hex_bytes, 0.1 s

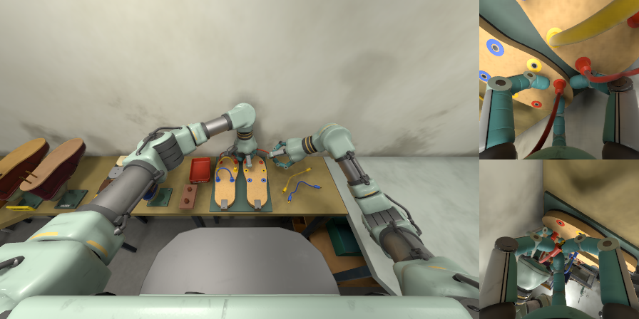R 132 494 440, -66 70 27, -21 17 -96, 13, tips 0 -16 131, 11 7 131, -13 7 131. L 29 544 462, 6 100 -2, -94 7 32, 33, tips 0 26 133, 21 -12 133, -20 -12 133. Base. Head 0 49. Camera 581, 0 75 66, 100 0 0

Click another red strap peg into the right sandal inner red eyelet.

800800800800800800FFF800800800800800800800800800800800800800806856C5A8007EA7F8800800800800800800800800800800800
